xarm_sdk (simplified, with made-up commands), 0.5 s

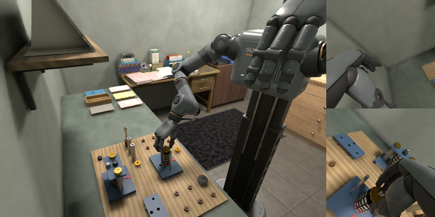R 497 -182 124, 1 1 -100, 100 -4 1, 35, tips 17 18 124, 26 70 125, 6 70 125, -14 43 56. L 579 180 586, 0 0 -100, -100 -1 0, 96, tips 17 13 122, 29 -106 123, 6 -107 125, -18 -107 121. Base. Camera 917 281 674, -57 -66 -48, -76 65 1
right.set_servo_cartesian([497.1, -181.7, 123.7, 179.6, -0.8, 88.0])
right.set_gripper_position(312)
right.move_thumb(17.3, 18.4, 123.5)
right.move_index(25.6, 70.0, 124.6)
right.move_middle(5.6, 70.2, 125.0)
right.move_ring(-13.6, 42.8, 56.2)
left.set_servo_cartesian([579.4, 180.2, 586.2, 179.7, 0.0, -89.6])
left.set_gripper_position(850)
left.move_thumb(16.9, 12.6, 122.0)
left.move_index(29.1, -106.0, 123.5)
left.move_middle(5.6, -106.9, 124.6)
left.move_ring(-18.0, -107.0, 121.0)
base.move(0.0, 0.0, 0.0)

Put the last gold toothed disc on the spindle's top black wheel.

right.set_servo_cartesian([496.7, -181.3, 117.5, 179.5, -0.8, 88.0])
right.set_gripper_position(181)
right.move_thumb(17.4, 25.4, 122.5)
right.move_index(25.6, 66.9, 123.5)
right.move_middle(5.6, 66.2, 124.0)
right.move_ring(-13.4, 42.3, 56.7)
left.set_servo_cartesian([579.5, 180.3, 586.1, 179.7, 0.0, -89.6])
